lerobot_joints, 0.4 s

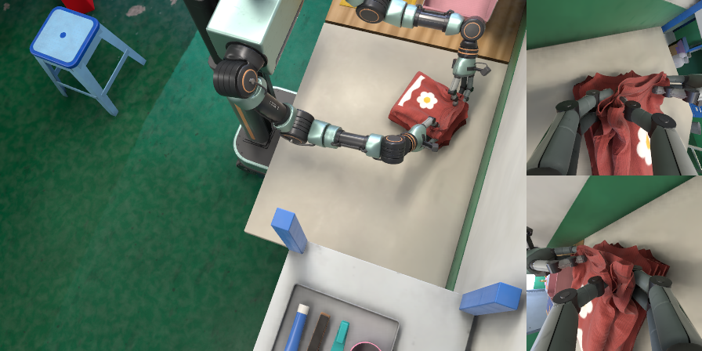R joints 21 -4 83 41 -74 93, 629 -46 93, 43 69 -58, 13 -69 -72, 2, tips 0 -10 144, 12 9 146, -12 10 146. L joints 44 0 51 47 -85 63, 666 71 93, 14 -72 -68, -49 -64 59, 3, tips 0 10 144, 12 -9 145, -12 -10 146. Torso joints 700. Base. Camera 587 -748 1695, -26 21 -94, 91 38 -16
{"right_j1.pos": 21.1, "right_j2.pos": -4.5, "right_j3.pos": 83.2, "right_j4.pos": 41.3, "right_j5.pos": -73.9, "right_j6.pos": 93.2, "right_grip.pos": 2, "right_thumb_x.pos": 0.0, "right_thumb_y.pos": -10.0, "right_thumb_z.pos": 143.7, "right_index_x.pos": 11.5, "right_index_y.pos": 8.5, "right_index_z.pos": 145.5, "right_middle_x.pos": -11.5, "right_middle_y.pos": 10.0, "right_middle_z.pos": 146.4, "left_j1.pos": 43.7, "left_j2.pos": 0.3, "left_j3.pos": 50.9, "left_j4.pos": 46.7, "left_j5.pos": -85.1, "left_j6.pos": 63.3, "left_grip.pos": 2, "left_thumb_x.pos": 0.0, "left_thumb_y.pos": 10.2, "left_thumb_z.pos": 143.6, "left_index_x.pos": 11.5, "left_index_y.pos": -8.7, "left_index_z.pos": 145.2, "left_middle_x.pos": -11.5, "left_middle_y.pos": -10.4, "left_middle_z.pos": 146.1, "t1.pos": 699.7, "forward.pos": 0.0, "left.pos": 0.0, "turn_left.pos": 0.0}

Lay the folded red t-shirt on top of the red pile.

{"right_j1.pos": 21.4, "right_j2.pos": -4.1, "right_j3.pos": 83.0, "right_j4.pos": 42.3, "right_j5.pos": -74.3, "right_j6.pos": 93.9, "right_grip.pos": 0, "right_thumb_x.pos": 0.0, "right_thumb_y.pos": -10.0, "right_thumb_z.pos": 142.7, "right_index_x.pos": 11.5, "right_index_y.pos": 9.5, "right_index_z.pos": 145.5, "right_middle_x.pos": -11.5, "right_middle_y.pos": 10.0, "right_middle_z.pos": 145.3, "left_j1.pos": 44.3, "left_j2.pos": 0.1, "left_j3.pos": 50.4, "left_j4.pos": 46.3, "left_j5.pos": -85.6, "left_j6.pos": 64.1, "left_grip.pos": 0, "left_thumb_x.pos": 0.0, "left_thumb_y.pos": 10.2, "left_thumb_z.pos": 142.6, "left_index_x.pos": 11.5, "left_index_y.pos": -9.8, "left_index_z.pos": 145.3, "left_middle_x.pos": -11.5, "left_middle_y.pos": -10.4, "left_middle_z.pos": 145.1, "t1.pos": 699.7, "forward.pos": -0.1, "left.pos": 0.0, "turn_left.pos": 0.0}
